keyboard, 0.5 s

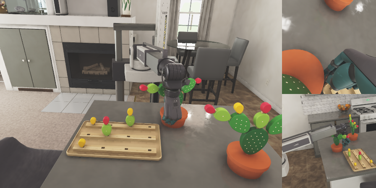R 134 452 680, -25 85 46, 31 52 -80, 0, tips 16 48 120, 24 54 121, 7 52 123, -8 29 66, -17 31 58. Base. Camera 507, 1 43 90, 100 -2 0

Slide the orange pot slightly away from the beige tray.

> d2 f1 w4 e1 thumb -1 -5 3 index 1 3 1 middle 1 2 1 ring 0 0 -2
